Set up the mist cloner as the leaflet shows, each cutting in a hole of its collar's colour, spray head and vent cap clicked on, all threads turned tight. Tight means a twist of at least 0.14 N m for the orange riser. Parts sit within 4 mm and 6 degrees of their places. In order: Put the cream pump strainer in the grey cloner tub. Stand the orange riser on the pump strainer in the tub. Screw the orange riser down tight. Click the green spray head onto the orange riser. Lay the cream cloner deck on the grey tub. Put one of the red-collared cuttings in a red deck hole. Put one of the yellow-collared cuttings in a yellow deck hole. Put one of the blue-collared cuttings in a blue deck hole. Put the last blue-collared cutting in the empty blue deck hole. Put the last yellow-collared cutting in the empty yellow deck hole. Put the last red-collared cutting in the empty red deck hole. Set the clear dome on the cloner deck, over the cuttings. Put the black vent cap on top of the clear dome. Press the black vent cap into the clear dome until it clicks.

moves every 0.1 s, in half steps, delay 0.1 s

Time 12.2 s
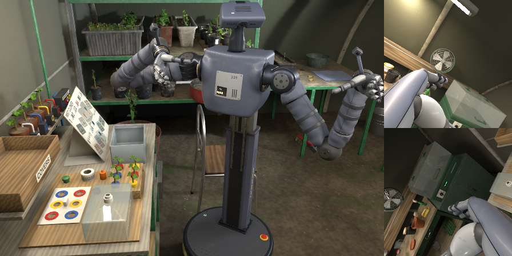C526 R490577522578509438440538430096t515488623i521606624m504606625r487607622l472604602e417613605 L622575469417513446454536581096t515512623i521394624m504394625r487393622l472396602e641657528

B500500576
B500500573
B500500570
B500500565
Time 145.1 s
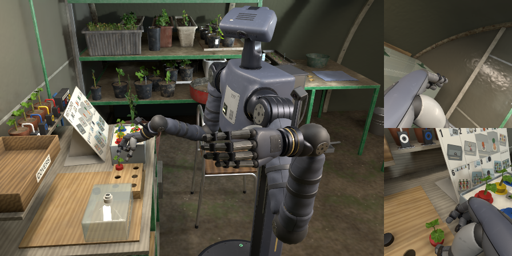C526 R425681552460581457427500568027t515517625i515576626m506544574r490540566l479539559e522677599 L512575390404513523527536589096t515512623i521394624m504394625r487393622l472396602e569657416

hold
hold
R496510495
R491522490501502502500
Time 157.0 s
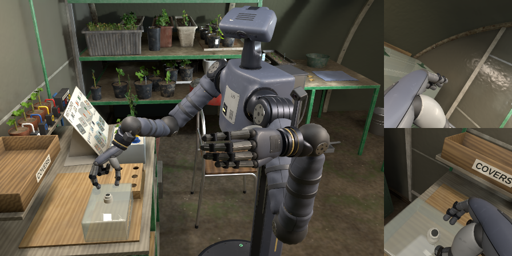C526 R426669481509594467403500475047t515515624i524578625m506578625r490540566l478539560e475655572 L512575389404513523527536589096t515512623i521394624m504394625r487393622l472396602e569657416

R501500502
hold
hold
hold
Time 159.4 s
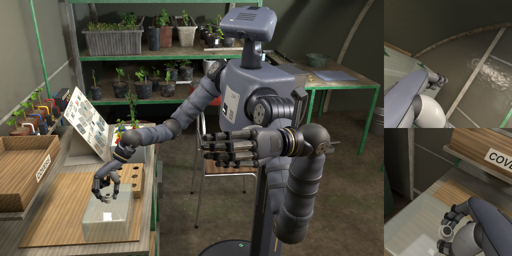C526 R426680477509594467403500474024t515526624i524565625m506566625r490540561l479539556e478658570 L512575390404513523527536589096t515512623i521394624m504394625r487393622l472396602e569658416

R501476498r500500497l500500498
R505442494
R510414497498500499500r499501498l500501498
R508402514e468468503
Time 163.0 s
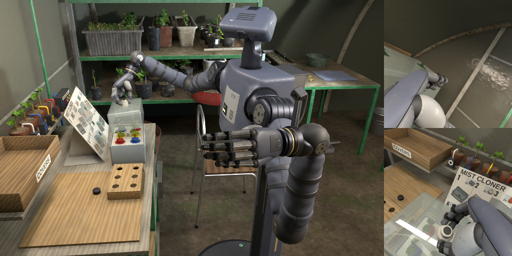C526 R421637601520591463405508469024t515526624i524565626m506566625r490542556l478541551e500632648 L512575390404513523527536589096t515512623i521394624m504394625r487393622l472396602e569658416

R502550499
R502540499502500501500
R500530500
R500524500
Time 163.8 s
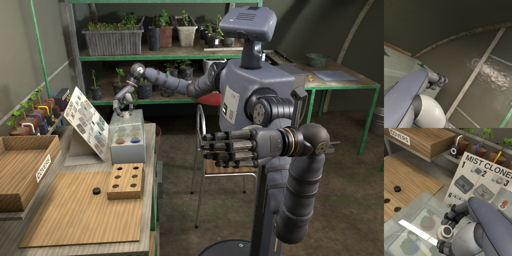C526 R421652601519592465406508468024t515526624i524565625m506566625r490543556l478542551e504638646 L512575390404513523527536589096t515512623i521394624m504394625r487393622l472396602e569658416

R492504509501500504500
R502508499505500509500
R507512496507500510500
R510512497505500509500
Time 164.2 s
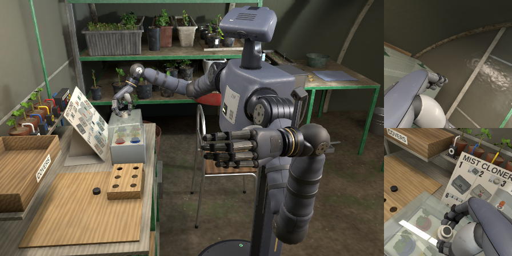C526 R419653603517593466405505468024t516526624i524565625m506565625r490543556l478542551e504638646 L512575389404513523527536589096t515512623i521394624m504394625r487393622l472396602e569658416

R510512497504500507500
R509512495504502507500
R507508494
R507504496
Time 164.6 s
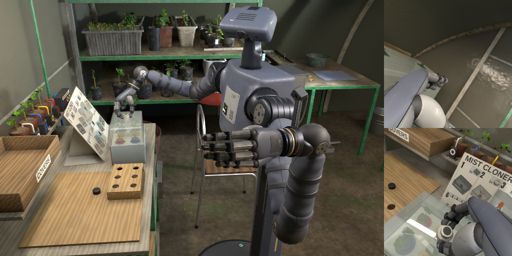C526 R421655602511595470405501468024t515526624i524565625m506566625r490543556l478542551e508641646 L512575390404513523527536589096t515512623i521394624m504394625r487393622l472396602e569658416

hold
R502502499
hold
hold
Rt501511498i499495499m500495499
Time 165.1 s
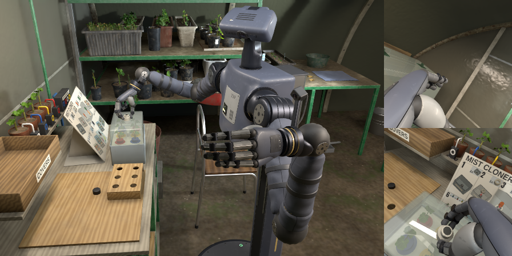C526 R422656601510595470405500469024t515526624i524565625m506566625r490543556l478542551e509641646 L512575390404513523527536589096t515512623i521394624m504394625r487393622l472396602e569658416

Rt501500500i500500501m500499500
Rt500499500i500501500m500501500
Rt500498500i500502500m500503500
R501496502t500497500i500504499m500504500
R499486502t500493499i500509499m500509500r500499502l500499501
R496472499t500492500i500510500m500510500r500497503l501498505
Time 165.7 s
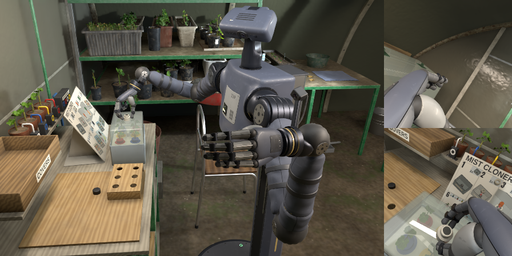C526 R422655602510595470405500469032t515522625i524569625m506570625r490542556l478542551e509641646 L512575390404513523527536589096t515512623i521394624m504394625r487393622l472396602e569658416

R496466493502502499500t500495500m500507500r500498506l500499503
R498470471502506501500r500499504l501498503
R499480454502510501500l501498503
R500488456501510502500r500500502
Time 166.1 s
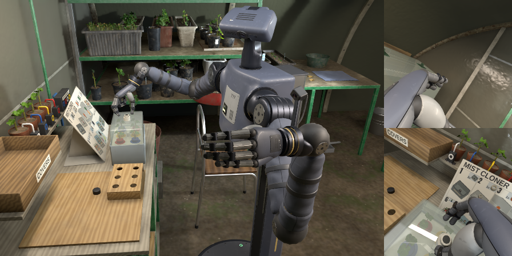C526 R421649598509595471404500472047t515516624i524578625m506578625r490540562l478539556e506638647 L512575390404513523527536589096t515512623i521394624m504394625r487393622l472396602e569658416

R499494467500508500500r500500502
Rr500500502l500500502
R499500496r500500502
Rr500500502
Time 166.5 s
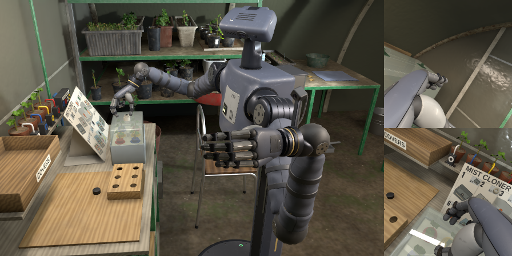C526 R421648592508595471403501476047t515515624i524578625m506578625r490540564l479538558e504638646 L512575390404513523527536589096t515512623i521394624m504394625r487393622l472396602e569658416

Rl500501501
hold
Rt500497501i499504501m500495498
Rt499489501i496514501m499483489
Rt500480500i495522500m499470471
Rt500478498i494521498m500473457
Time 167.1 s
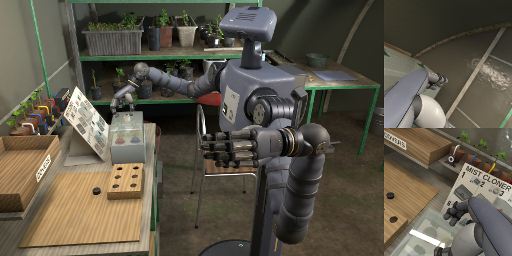C526 R421648592508595471403501476051t515511625i523584627m506570621r490540566l478539560e503638646 L512575390404513523527536589096t515512623i521394624m504394625r487393622l472396602e569658416

Rt500484497i494513497m501486464
Rt500492498m501496484
Rm501499494
hold
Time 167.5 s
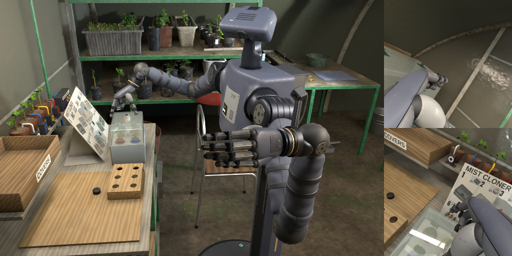C526 R421648592508595471403501476070t515489623i515605624m506544577r490540566l478539560e503638646 L512575390404513523527536589096t515512623i521394624m504394625r487393622l472396602e569658416

Rm500500498
hold
hold
R497500482t500508502i500492502
R491502461500498500500t500517502i500483502
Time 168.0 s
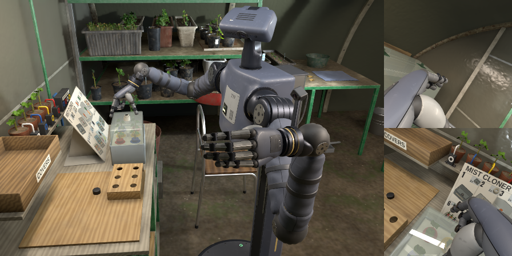C526 R420648592508595471403501476071t515488623i515605624m506543575r490540566l478539560e503638646 L512575390404513523527536589096t515512623i521394624m504394625r487393622l472396602e569658416

R485504434500492500500t500515501i500484501e458514469
R478510411498486501500t500510500i500489500
R472516398496478499500t500508500i500489500
R472522396496470499500t500511500i500490500
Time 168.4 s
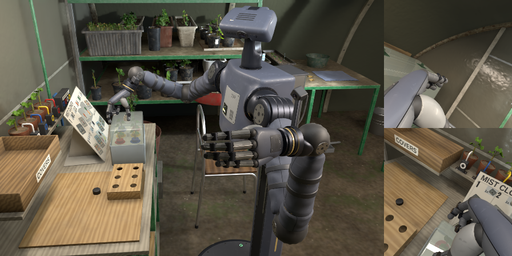C526 R418649579510595471404501471045t515505625i515587625m506543575r490540566l478539560e495640640 L512575390404513523527536589096t515512623i521394624m504394625r487393622l472396602e569658416

R473532402496464499500t500502500i500498500
R473544406496464499500t501509499i501492499m500500498r500501498l501500498
R474556410493464498500t500502500i500498500m500501500r500501500l501500500
R475562414493464498500t500503500r500500501
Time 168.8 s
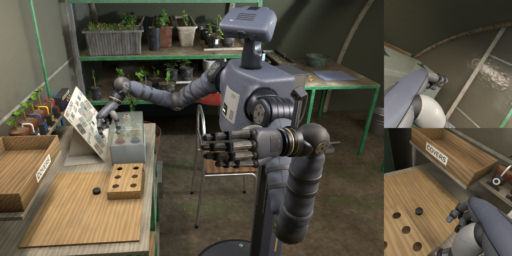C526 R412656557518594472415501448033t515513625i515579625m506543574r490540565l479539559e482645625 L512575390404513523527536589096t515512623i521394624m504394625r487393622l472396602e569658416

R474568418495464497500m500500501l500500501
R475570420497466497500t500501500
R473572422497466497500
R474572424495466497500
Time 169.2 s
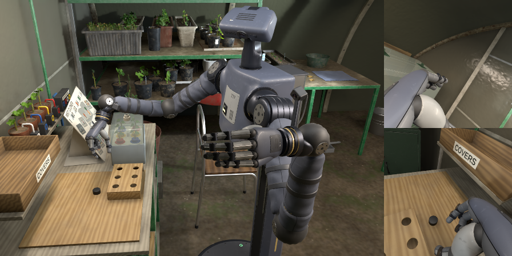C526 R406672537530592475434501425030t515516625i515577626m506543574r490540566l479539560e474648608 L512575390404513523527536589096t515512623i521394624m504394625r487393622l472396602e569657416

R474566433498468499500
R475560443498472499500
R478550452498476499500
R483540463499482498500
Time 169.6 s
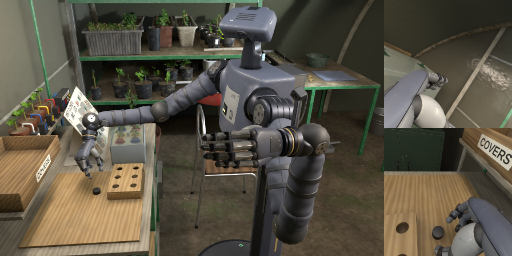C526 R400686523537591480454500411029t515516625i515577626m506543574r490540566l479539560e465643587 L512575390404513523527536589096t515512623i521394624m504394625r487393622l472396602e569657416

R489526476500488500500
R495514491
hold
hold
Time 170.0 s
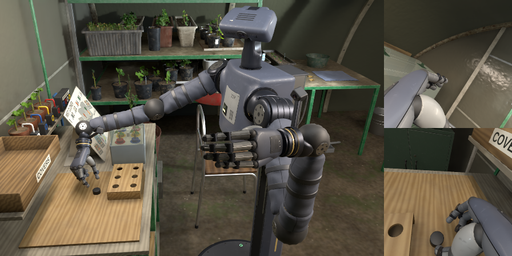C526 R398691518539590483461500408029t515516625i515577626m506543574r490540566l479539560e460635574 L512575389404513523527536589096t515512623i521394624m504394625r487393622l472396602e569658416

hold
hold
R503512497
R507524496
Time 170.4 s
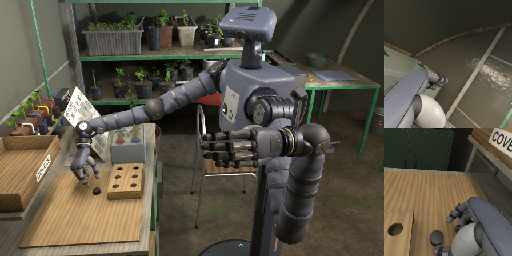C526 R398691518539591483461500408029t515516625i515577626m506543574r490540566l479539560e460635574 L512575390404513523527536589096t515512623i521394624m504394625r487393622l472396602e569658416

R511538495
R513544494t500505500i500495500
R513538494502500499500
R508524498t500505500i500494500
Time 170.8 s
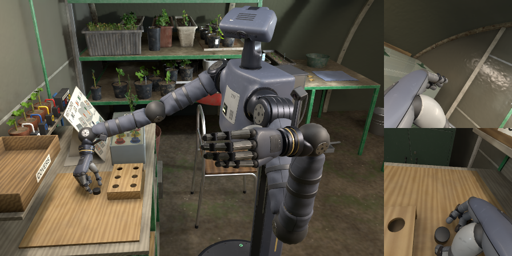C526 R401699517539590483460500408026t515518625i515575626m506543574r490540566l479539560e461637572 L512575390404513523527536589096t515512623i521394624m504394625r487393622l472396602e569658416

R504510499t500505500i500494500
Rt500505500i500494500
Rt500505500i500494500
Rt500501500i500498500
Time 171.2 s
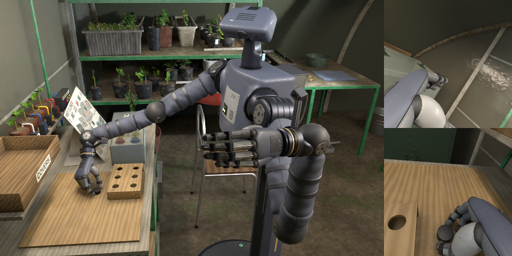C526 R402701517539591484460501408017t515524625i515568626m506543574r490540566l479539560e461637571 L512575390404513523527536589096t515512623i521394624m504394625r487393622l472396602e569658416

Rt500507498i501493498m500500499r500500499l500500499
Rt501514496i502486496m500500497r500500497l500500497
Rt501518495i502483495
Rm500500497r500500497l501500497
Rt501517496i502483495m500500497r500500497
Rm500500497r500500497l501501498
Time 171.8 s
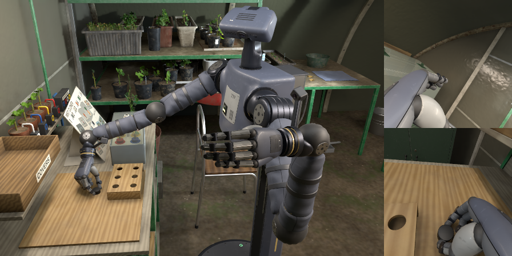C526 R402701517539591484460501408014t515526624i515567625m506543571r490540563l479539557e461637571 L512575390404513523527536589096t515512623i521394624m504394625r487393622l472396602e569658416

Rm500500497r500500497l500500498
hold
R500498500m500500497r500501497l500500498
R499490502
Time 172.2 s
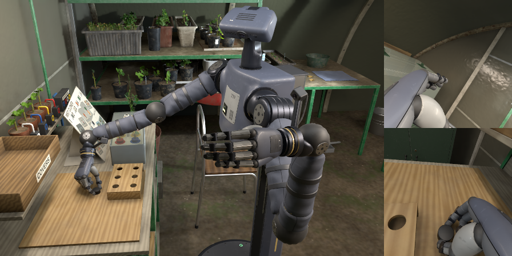C526 R402701517539591484460501408014t515526624i515567625m506544567r490540559l479539554e461637571 L512575390404513523527536589096t515512623i521394624m504394625r487393622l472396602e569658416

R499476502m500500497l500501498
R496448507500502500500m500501498r499501499
R494420516500506500500
R497404526500516500500
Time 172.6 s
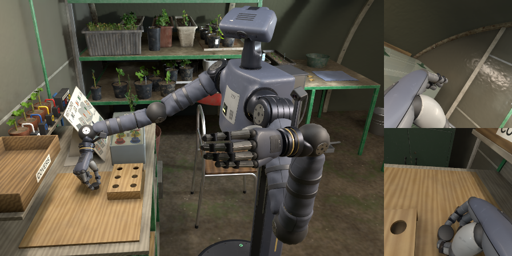C526 R401693518539591484459501409015t515526624i515567625m507544564r490541557l479540552e462639575 L512575389404513523527536589096t515512623i521394624m504394625r487393622l472396602e569658416

R500402537500524500500m500501499r500501499l500501499
R506406550498532501500
R510414562498536499500
R516426575499536498500e529508592
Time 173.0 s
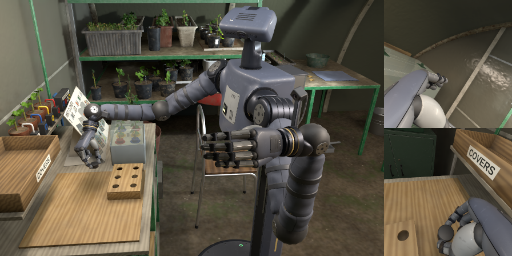C526 R401673527534591476442500419015t515526624i515567625m507545563r490542556l478541551e465644591 L512575390404513523527536589096t515512623i521394624m504394625r487393622l472396602e569658416

R520436584499536498500
R524446591499536498500
R526454595499536498500
R526460597500536500500
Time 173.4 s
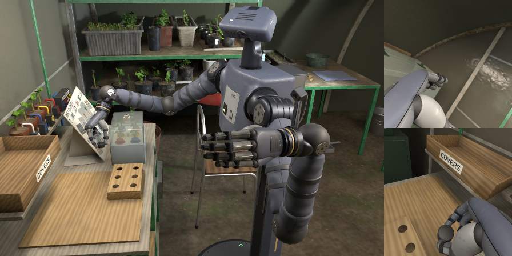C526 R405659545527591467422500438015t515526624i515567625m507545563r490542556l478541551e473645611 L512575390404513523527536589096t515512623i521394624m504394625r487393622l472396602e569658416

R529462598500536500500
R529464600499536498500
R529468600499536498500
R529470598499536498500
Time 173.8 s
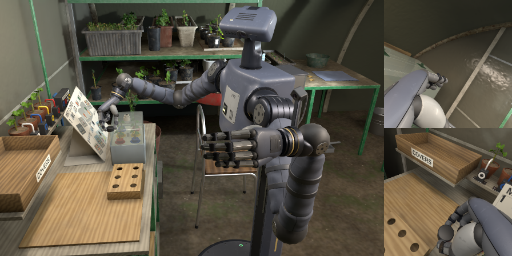C526 R411651566517591461408500462015t515526624i515567625m507545563r490542556l478541551e485644630 L512575390404513523527536589096t515512623i521394624m504394625r487393622l472396602e569658416

R529472600502536499500
R529472600502536499500e567478558
R529472600500536500500e565486544
R529474598499536498500e563496530
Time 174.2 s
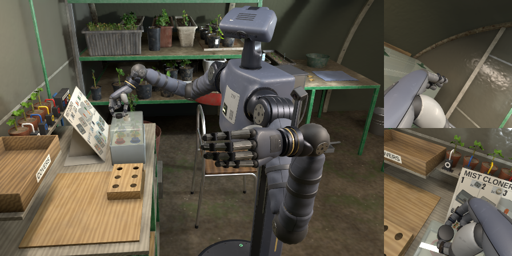C526 R417645588505591458401500488015t515526624i515567625m507545563r490542556l478541551e500639644 L512575390404513523527536589096t515512623i521394624m504394625r487393622l472396602e569658416

R527478594501534498500e553504518
R521486573501526498500e538510508
R514492548500518500500e524508503
R505496524e511504501
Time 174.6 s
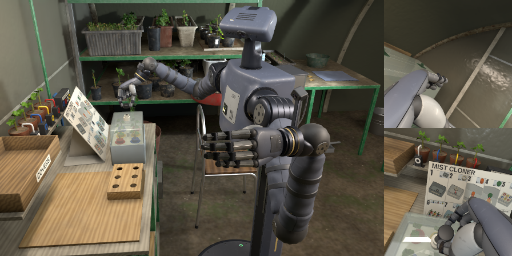C526 R422641605496591458401500511015t515526624i515567625m507545563r490542556l478541551e512639649 L512575390404513523527536589096t515512623i521394624m504394625r487393622l472396602e569658416

Re502502499
R500500500501500498500
R500502500
hold
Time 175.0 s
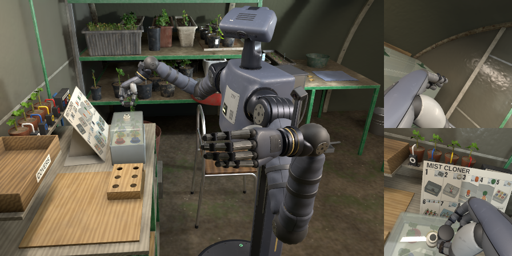C526 R423640607495591458401501513015t515526624i515567625m507545563r490542556l478541551e513639649 L512575390404513523527536589096t515512623i521394624m504394625r487393622l472396602e569657416

hold
hold
R499510488
R497524476499500502500
R496536472
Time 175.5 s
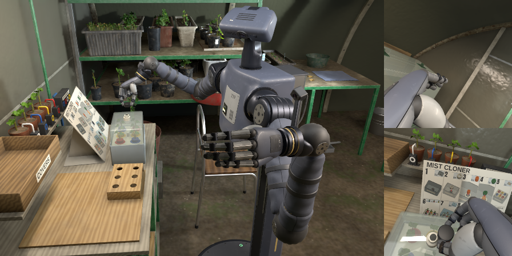C526 R423641606496591458401501513015t515526624i515567625m507545563r490542556l478541551e513640649 L512575390404513523527536589096t515512623i521394624m504394625r487393622l472396602e569658416

R497540474
R499536484
R500528494
R500520500
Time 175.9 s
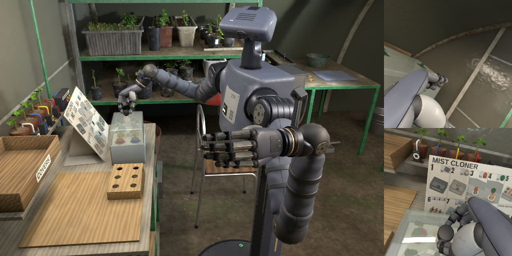C526 R422649601495591458401500513015t515526624i515567625m507545563r490542556l478541551e514644647 L512575390404513523527536589096t515512623i521394624m504394625r487393622l472396602e569658416

R501512502
R500506500
hold
hold
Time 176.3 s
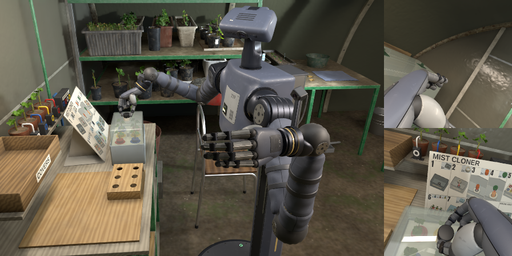C526 R422652601495590458401500513015t515526624i515567625m507545563r490542556l478541551e516645646 L512575390404513523527536589096t515512623i521394624m504394625r487393622l472396602e569658416

hold
R500498500
R500496500t500513497i502487497r500501500
Rt500504499i501495499
Rt500499500i500501500r500499500
R500498500t500498500i500502500r500499500
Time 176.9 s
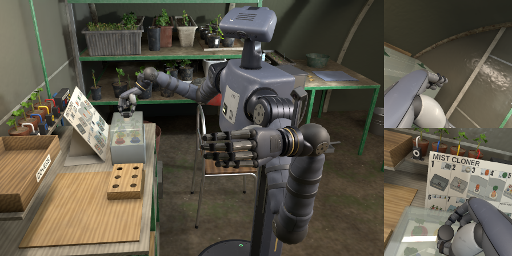C526 R422652601495591458401500513016t515525624i515567626m507545563r490543556l478541551e515645646 L512575390404513523527536589096t515512623i521394624m504394625r487393622l472396602e569658416

Rt501497500i500503500
Rt500496500i500504500
R500498500t500495500i500506500m500499505r500500503l500499503
R500490500m500498507r500499504
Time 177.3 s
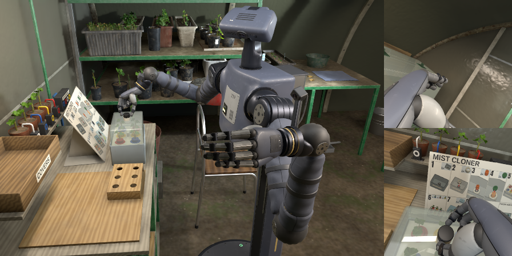C526 R422651601495591458401500513021t515522624i515571626m507545563r490542556l478541551e515645646 L512575390404513523527536589096t515512623i521394624m504394625r487393622l472396602e569658416

R501482502m500498508r500499507l501498506
R499478502m500500506l500499504
R499480502t500506500i500495500m500500504r500499505l501499505
R501488502i500494500
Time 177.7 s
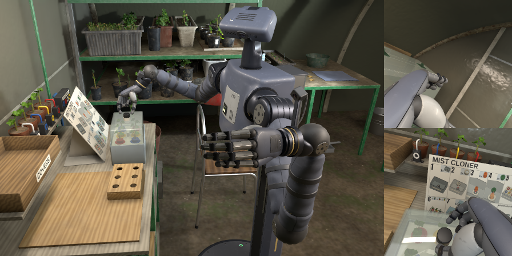C526 R422649601494590458401500513026t515518624i515575626m507543571r490541562l478539556e514643647 L512575390404513523527536589096t515512623i521394624m504394625r487393622l472396602e569658416

Ri500494500r500500502
Rt500504500i500494500
R500500500t500504500i500494500
Rt500504500i500494500
